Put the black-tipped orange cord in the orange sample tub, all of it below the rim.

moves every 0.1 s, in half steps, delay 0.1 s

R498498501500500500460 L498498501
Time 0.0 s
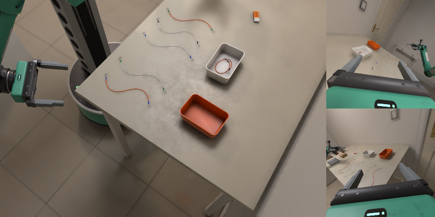C562 R428659356597524506505505400110e324705403 L546667474482511402405472514110e501711585

R511500505501504502460
R530504509501510504460
R556510515502518506460
R578516522501524509463
R593518526502528511500e525490454
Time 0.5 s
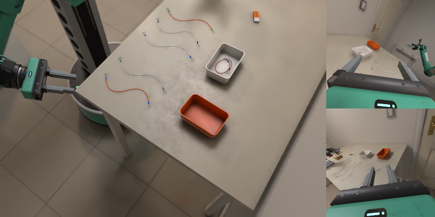C562 R439662359596529496493507400018e324704399 L546667474482511402405472514110e502711585

R596518527503530512500e551500444
R598518528503532512500e586518442
R597518529502534511500
R597518529502532511500
R598518530503532512500
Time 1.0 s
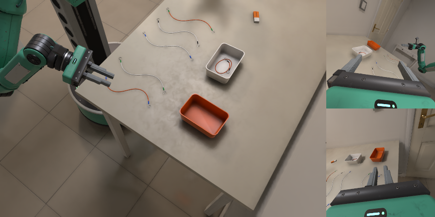C562 R462667365588538473468508406018e341707388 L546667474482511402405472514110e502711585

R587514528502528511500
R570512525503522508500
R562510523503518508500e592494479
R560508524503514508500e545420402
R553510522503512508500e518362355
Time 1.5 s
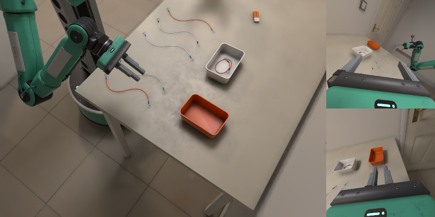C562 R484671372577546456448507415018e375713383 L546667474482511402405472514110e501711585

R546514515504512509500e527362376
R547516516506510508500e553392421
R562518528505510511500e584434460
R578524537507510514500e615462492
R588526544508508516500e626462504
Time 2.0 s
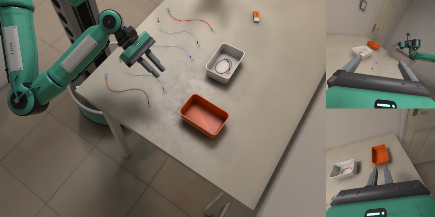C562 R501676378566555450438504422018e395683358 L546667474482511402405472514110e501711585

R590528548510506518500e622444502
R587528550510502518500e612428501
R586530553510500518500e607424507
R584532552512496518500e596448524
R583532555515492519500e587478540
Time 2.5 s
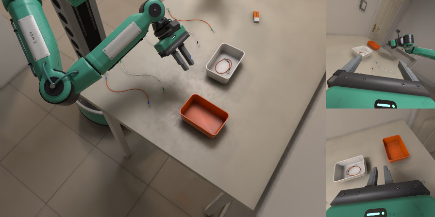C562 R523684389556568452435500424018e419670359 L546667474482511402405472514110e501711585

R583534558515488519500
R580534557515486519500
R565530550513486515500
R549522540511490512500
R528512524507494507500
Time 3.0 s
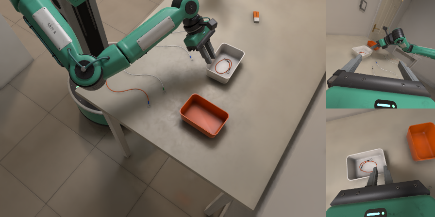C562 R545693404546582467443499418018e442666373 L546667474482511402405472514110e501711585

hold
R498498501502498499500
hold
R497500499
R503512498499498498500
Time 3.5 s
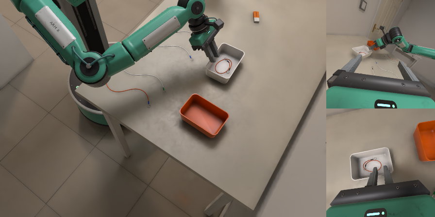C562 R546694405546583469444500417018e443666374 L546667474482511402405472514110e501711585

R512530492499494498500
R519546489500492500500
R524556486500490500500
R523552487502492499500
R517540489502494499500
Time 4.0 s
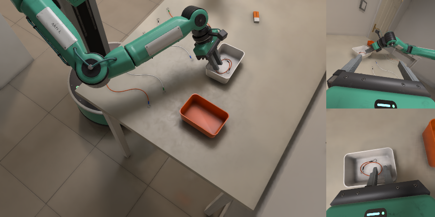C562 R552706402548583472450500414018e443670376 L546667474482511402405472514110e501711585

R510528493500496500500
R507518496
R503508498
hold
hold
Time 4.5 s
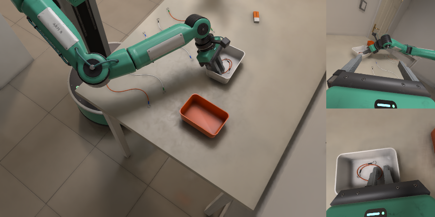C562 R554710401549583472451500413018e443672377 L546667474482511402405472514110e501711585

R499504498500500500497
hold
R497504499500500500497
hold
R497504499500500500497
hold
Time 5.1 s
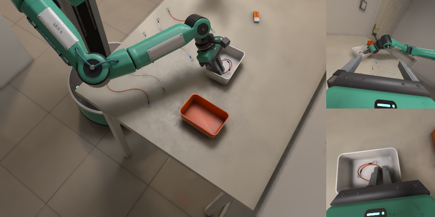C562 R554710401549583472451500413008e443672377 L546667474482511402405472514110e501711585

R496504498500500500497
hold
R496504498501500502497
hold
hold
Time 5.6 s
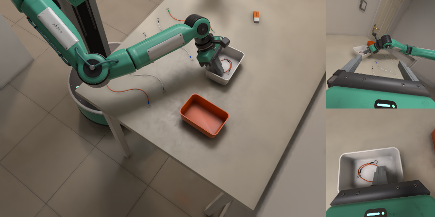C562 R554710401549583473452500412000e443672377 L546667474482511402405472514110e501711585

hold
R496482498498500497500
R496456498497500495500
R497420499495500489500
R498398501494502487500
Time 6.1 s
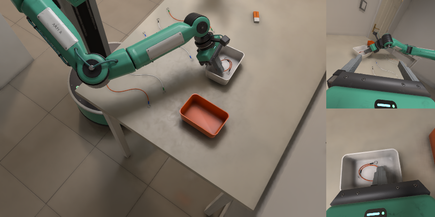C562 R554704401551581472452500412000e443669375 L546667474482511402405472514110e501711585

R498386501493502486500
R497386499493500486500
R496384501493500486500
R494382499493500486500
R495384496490500485500
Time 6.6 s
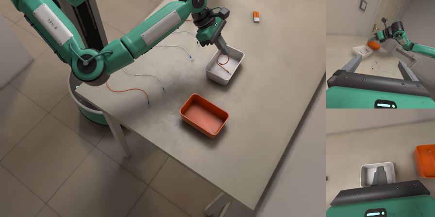C562 R554675401561572466451500413000e444657371 L546667474482511402405472514110e501711585

R492388488490502485500
R481402465493504486500
R467424438495508489500
R458458413496510493500
R452484400497512495500
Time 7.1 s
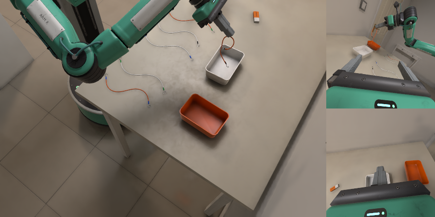C562 R549650392567562459448500415000e438648364 L546667474482511402405472515110e501711585

R451500396498514497500
R451504396499514498500
R450506398499512498500
R453504402499512498500
R461504420499510498500
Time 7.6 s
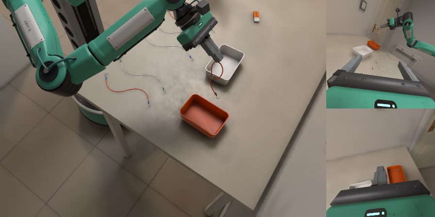C562 R537651365563559451439500421000e421650354 L546667474482511402405472514110e501711585

R472502444499508498500
R484502472
R493498490
hold
hold
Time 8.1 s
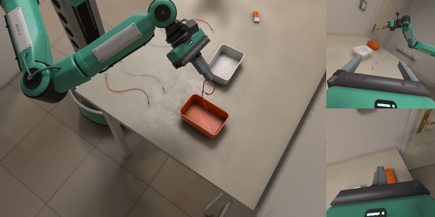C562 R532651355562559447435500424000e417650352 L546667474482511402405472514110e501711585

hold
hold
R496498501
R494496502
hold
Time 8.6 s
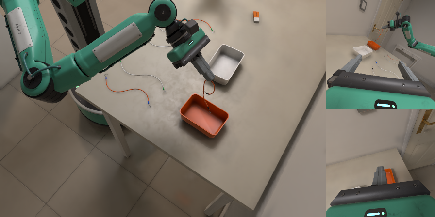C562 R532651355562559447435500424000e416650352 L546667474482511402405472514110e501711585

hold
R497498499
hold
hold
R498518501501500502500
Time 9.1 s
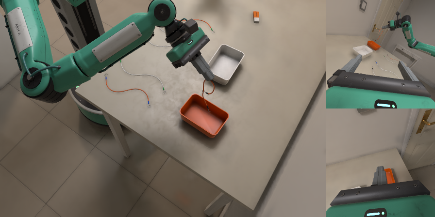C562 R532651355562559447435500424000e416650352 L546667474482511402405472514110e501711585

R501542504502500503500
R503568505503500505500
R504584507506500505500
R504594509507500507500e500538510
R504594509507500507500e502534511
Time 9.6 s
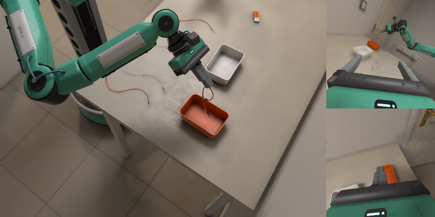C562 R533667356559563450435500424000e416658354 L546667474482511402405472514110e501711585

R504594509504500507500
R503594505504500507500
R505584494506500505500
R505568479506500505500
R506556467
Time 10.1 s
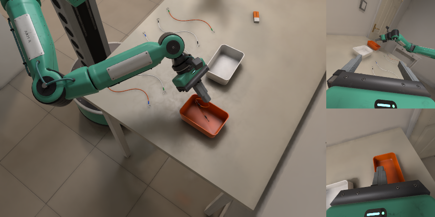C562 R535689357555569453435500424000e417666356 L546667474482511402405472514110e501711585

R506546459502500503500
R505544461502500503500
R503540469
R501538480
R499532491
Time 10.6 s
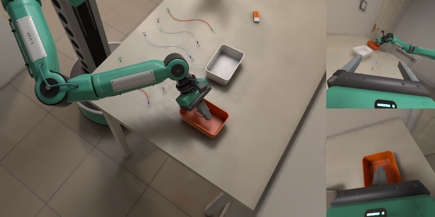C562 R537704347553572454435500424000e416670358 L546667474482511402405472514110e501711585

R499520498
R497506499500500500500
hold
hold
hold
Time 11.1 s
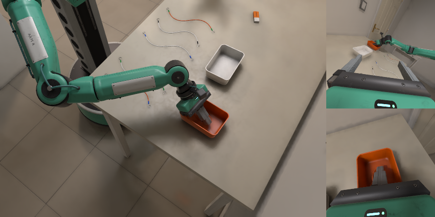C562 R537707346553572454435500424000e416672359 L546667474482511402405472514110e501711585

hold
R498498501500500500516
hold
hold
hold
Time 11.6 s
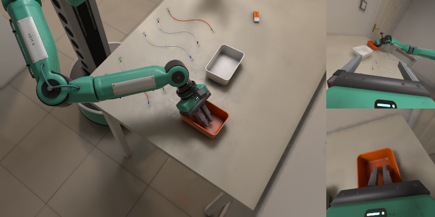C562 R538707346553572454435500424016e416672359 L546667474482511402405472514110e501711585

hold
hold
hold
R492490503
R485476510
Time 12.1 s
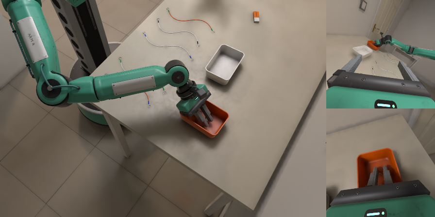C562 R538707346553572454435500424016e416672359 L546667474482511402405472514110e501711585

R476460518
R471446525
R463434527498500497500e478476481
R459422532494500492500
R461424531493500490500
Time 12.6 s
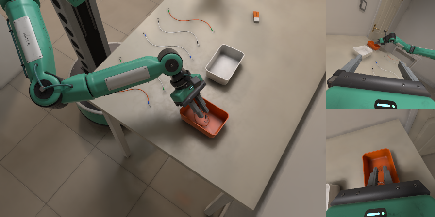C562 R532696351554571454435500424016e412668355 L546667474482511402405472514110e501711585

R466428528490500490500
R473444521490500490500
R481458515493500493500
R487474509497500495500
R493486504
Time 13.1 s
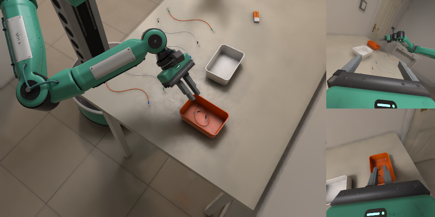C562 R524680358559562449435500424016e406664352 L546667474482511402405472514110e501711585

hold
hold
hold
hold
hold
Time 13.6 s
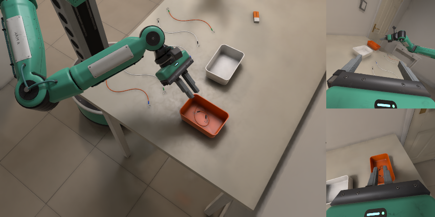C562 R523679358560562449435500424016e406664352 L546667474482511402405472514110e501711585

hold
hold
hold
hold
hold
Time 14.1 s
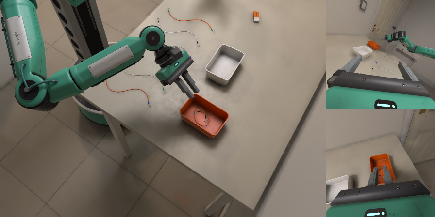C562 R523679358560562449435500424016e406664352 L546667474482511402405472514110e501711585

done
